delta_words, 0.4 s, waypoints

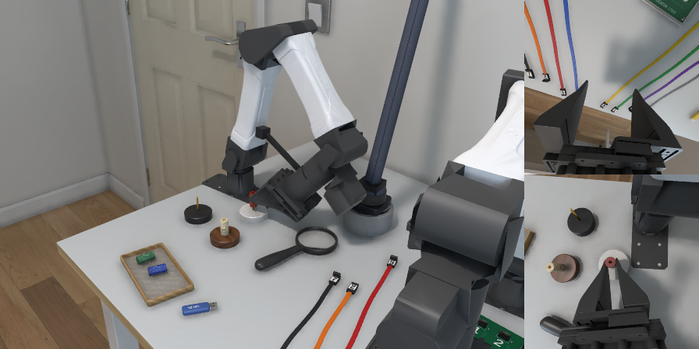R -15 535 920, -58 76 29, 44 -1 90, 15. L 197 474 400, -1 100 3, 81 2 -58, 75. Camera 586, 0 46 89, 100 0 0

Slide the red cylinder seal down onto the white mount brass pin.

R left 1 down 10 away 1 tipleft 1 close 4 L right 0
